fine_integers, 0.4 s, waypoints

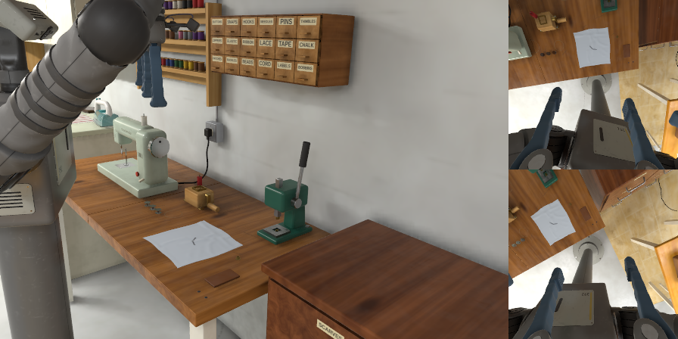R 327 -94 1302, 0 0 -100, 14 -99 0, 124. L 304 154 1302, 0 0 -100, 14 -99 0, 124. Camera 328 -1074 1443, 22 93 -31, 97 -23 3
32698,-9407,130214,-31324,-2146,4,12400,30365,15393,130167,31319,2200,8,12400

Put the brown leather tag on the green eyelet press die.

33355,-9225,128404,-31254,-2425,-377,8400,30365,15393,130167,31319,2200,8,12400
